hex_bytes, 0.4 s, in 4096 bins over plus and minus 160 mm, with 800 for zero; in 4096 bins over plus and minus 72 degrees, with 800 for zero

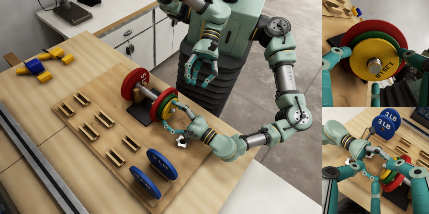R 132 515 489, -29 65 -70, -85 17 50, 46, tips 0 -31 147, 27 16 147, -27 16 147. L 58 634 442, -75 -1 67, 1 -100 -1, 95, tips 0 53 147, 49 -28 147, -49 -28 147. Base. Camera 738, 1 81 59, 100 -1 0

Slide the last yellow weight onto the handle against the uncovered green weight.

7FF7FC800800800800AC58008008008008008008008008007FD8047DE8008008006D080081180F7BE82280183D81F800800800800
